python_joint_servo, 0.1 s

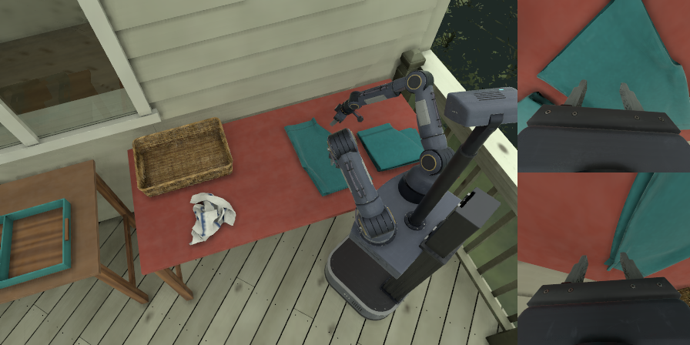R joints 16 51 14 86 -54 27 19, 621 -233 891, 39 7 -92, -23 97 -2, 61. L joints -25 54 6 103 -36 35 -5, 413 -29 885, 3 -7 -100, 91 42 0, 62. Torso joints 571. Base. Camera -101 844 2403, 43 -31 -85, -67 -74 -7
right.servo_j([0.274, 0.886, 0.253, 1.508, -0.940, 0.480, 0.326])
right.gripper.move(0.061)
left.servo_j([-0.440, 0.937, 0.105, 1.799, -0.625, 0.614, -0.087])
left.gripper.move(0.062)
torso.move(0.571)
base.move(0.000, 0.000, 0.000)

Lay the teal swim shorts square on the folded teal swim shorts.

right.servo_j([0.360, 0.860, 0.341, 1.571, -0.914, 0.494, 0.155])
left.servo_j([-0.327, 0.941, 0.161, 1.746, -0.650, 0.654, -0.289])
